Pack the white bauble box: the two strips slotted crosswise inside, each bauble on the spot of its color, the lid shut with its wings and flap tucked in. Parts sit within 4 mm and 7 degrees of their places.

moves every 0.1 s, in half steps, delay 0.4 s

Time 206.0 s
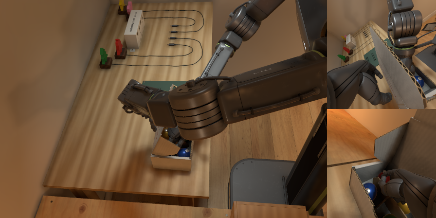C551 R492732394510597478406502466000t528566579i524592602m504534554r492531549l482531546e551660468 L473698395509596474495474404026t512487604i512434605m505463562r492466556l482467550e506608338

hold
hold
R504496501
R508492501500502500500
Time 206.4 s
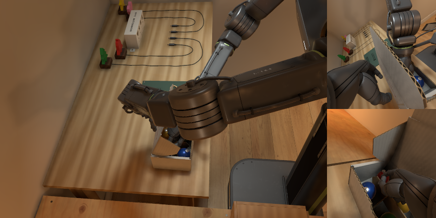C551 R491732395510597479406502466000t528566579i524592602m504534554r492531549l482531546e550660469 L473698395509596474495474404026t512487604i512434605m505463562r492466556l482467550e506608338

R514488504502506500500
R519484507504510501500
R523482511506514499500
R522480513506518497500
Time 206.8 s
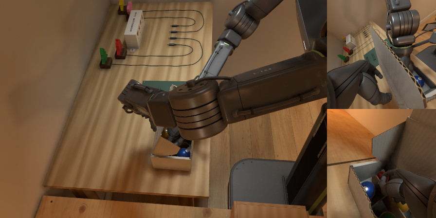C551 R492731395510597478406502466000t528566579i524592602m504534554r492531549l482531546e551660469 L473698395509596474495474404026t512487604i512434605m505463562r492466556l482467550e506608338

R520480515506518497500
R518482515507518495500
R513486512
hold
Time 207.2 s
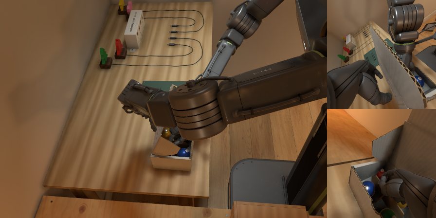C551 R494729396509598480404503471000t528566579i524592602m504534554r492531549l482531546e554661471 L473698395509596474495474404026t512487604i512434605m505463562r492466556l482467550e506608338

hold
hold
hold
R494498487503502506500
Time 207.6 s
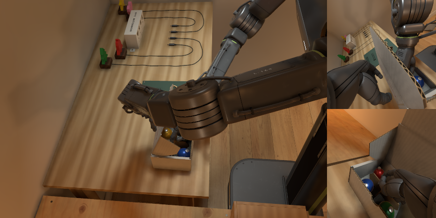C551 R497726399510598482402506480000t528566579i524592602m504534554r492531549l482531546e556662472 L473698395509596474495474404026t512487604i512434605m505463562r492466556l482467550e506608338

R483498476505502511500
R475500464506502515500
R469500461506502515500
R466502467
R465502473503500508500
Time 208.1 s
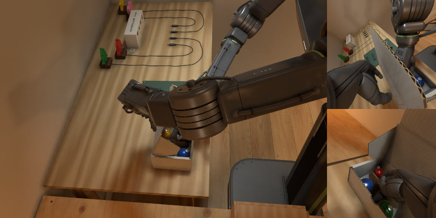C551 R496726398508598483402505481000t528566579i524592602m504534554r492531549l482531546e555662471 L473698395509596473495474404026t512487604i512434605m505463562r492466556l482467550e506608338

R464502479501500504500
R466502481
R472506486
R479514489
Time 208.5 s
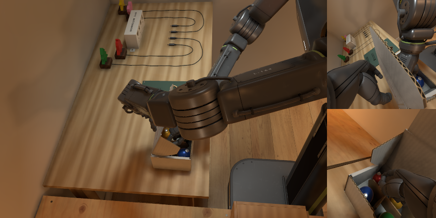C551 R491727392502599486402499482000t528566579i524592602m504534554r492531549l482531546e553662463 L473698395509596474495474404026t512487604i512434605m505463562r492466556l482467550e506608338

R489518492
R494520497
R498518498
R500516500
